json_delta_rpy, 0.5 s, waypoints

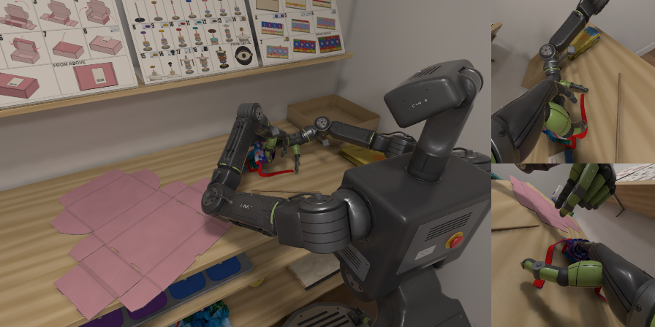R 591 -5 771, 9 42 -91, 17 89 42, 96, tips 100 11 89, 24 127 113, 4 140 114, -15 129 111, -33 116 94. L 505 58 864, 1 -5 -100, -22 97 -5, 25, tips 20 -15 124, 21 -71 125, 6 -38 67, -10 -38 58, -21 -38 55. Base. Camera -291 546 1466, 75 -34 -57, -40 -91 2

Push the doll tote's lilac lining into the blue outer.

{"right": {"position": {"x": 0.8, "y": 0.3, "z": -0.8}, "thumb": {"thumb_x": 7.5, "thumb_y": 6.0, "thumb_z": -11.0}, "index": {"index_x": -0.4, "index_y": -0.5, "index_z": 0.5}, "middle": {"middle_x": -0.3, "middle_y": -0.3, "middle_z": 0.0}, "ring": {"ring_x": 0.3, "ring_y": -0.3, "ring_z": 0.2}, "little": {"little_x": 0.0, "little_y": -0.1, "little_z": 0.1}}, "left": {"position": {"x": 0.0, "y": 0.1, "z": 0.0}, "grip": 0.07, "thumb": {"thumb_x": -4.3, "thumb_y": -27.6, "thumb_z": -1.6}, "index": {"index_x": 0.0, "index_y": -15.0, "index_z": 0.0}, "middle": {"middle_x": 0.0, "middle_y": -6.0, "middle_z": 20.7}, "ring": {"ring_x": -0.2, "ring_y": 0.1, "ring_z": 0.1}, "little": {"little_x": 1.1, "little_y": 0.7, "little_z": 0.7}}, "base": {"forward": 0.2, "left": 0.1, "turn_left": 0.0}}
